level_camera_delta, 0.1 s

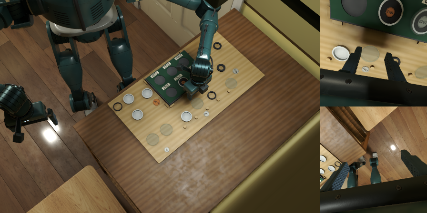R -390 1047 379, 0 100 0, -96 0 -27, 110. L 158 1273 608, 0 100 0, 75 0 66, 49. Base. Camera 2141, 1 92 40, 100 -1 0

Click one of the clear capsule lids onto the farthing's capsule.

R500500500 L513512480500500499512 B500500500
